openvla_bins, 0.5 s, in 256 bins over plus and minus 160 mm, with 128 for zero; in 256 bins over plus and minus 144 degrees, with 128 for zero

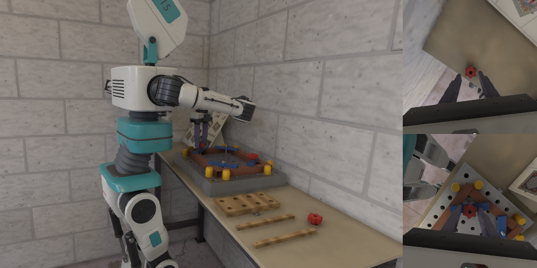R -3 53 1309, -3 98 19, 60 -14 79, 49. L -258 47 1638, -4 98 19, 92 11 -37, 52. Base. Camera 424, 3 -98 -19

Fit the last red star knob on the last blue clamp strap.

131 105 120 128 128 128 103 130 133 131 128 134 129 103 128 128 128
